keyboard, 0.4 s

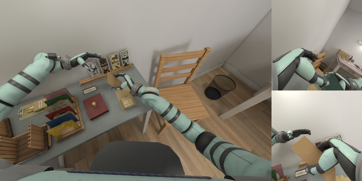R -111 441 339, -94 33 3, -4 -22 98, 47, tips 13 8 105, 18 70 106, 4 65 105. L -182 361 386, 91 27 -32, -33 0 -94, 67, tips 12 1 105, 18 -78 106, 4 -79 105. Base. Head 2 52. Camera 583, 0 84 55, 100 0 0

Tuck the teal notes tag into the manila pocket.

R> d9 r15 w1 e3 j13 x15
